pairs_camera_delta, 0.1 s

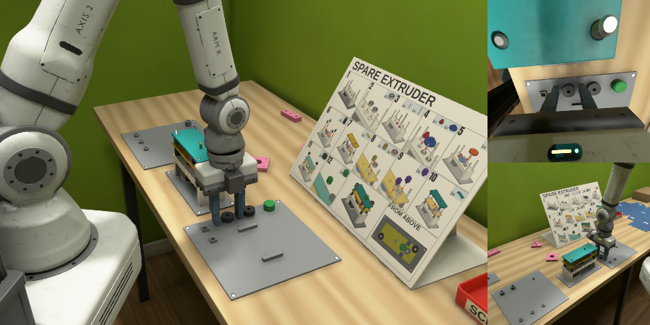R -32 105 963, 1 88 48, 89 -22 39, 39. Base. Camera 568, 0 -88 -48

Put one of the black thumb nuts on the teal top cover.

position x=+0 y=+0 z=+0 grip=-20
